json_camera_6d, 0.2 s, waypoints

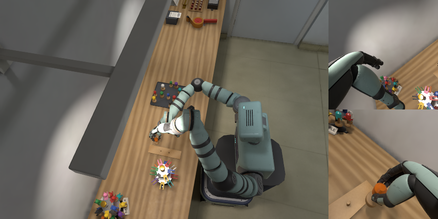R -56 205 1484, 8 78 63, -100 9 2, 20, tips 12 22 104, 18 54 105, 3 56 105. L 8 107 927, 6 49 87, 99 7 -10, 81, tips 13 10 103, 18 -89 104, 3 -90 105. Base. Camera 1498, -6 -49 -87
{"right": {"position": [-0.056, 0.205, 1.484], "rotation": [0.045, 0.624, -0.780, -0.995, 0.094, 0.017], "gripper": 0.020, "thumb": [0.012, 0.022, 0.104], "index": [0.018, 0.054, 0.105], "middle": [0.003, 0.056, 0.105]}, "left": {"position": [0.008, 0.107, 0.927], "rotation": [0.113, -0.866, 0.487, 0.992, 0.070, -0.105], "gripper": 0.081, "thumb": [0.013, 0.010, 0.103], "index": [0.018, -0.089, 0.104], "middle": [0.003, -0.090, 0.105]}, "base": [0.000, 0.000, 0.000]}

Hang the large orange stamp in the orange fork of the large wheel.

{"right": {"position": [-0.060, 0.248, 1.458], "rotation": [0.180, 0.599, -0.780, -0.974, 0.219, -0.056], "gripper": 0.006, "thumb": [0.013, 0.032, 0.102], "index": [0.018, 0.048, 0.104], "middle": [0.003, 0.052, 0.104]}, "left": {"position": [0.008, 0.107, 0.927], "rotation": [0.113, -0.866, 0.487, 0.992, 0.070, -0.105], "gripper": 0.081, "thumb": [0.013, 0.010, 0.103], "index": [0.018, -0.089, 0.104], "middle": [0.003, -0.090, 0.105]}, "base": [0.000, 0.000, 0.000]}
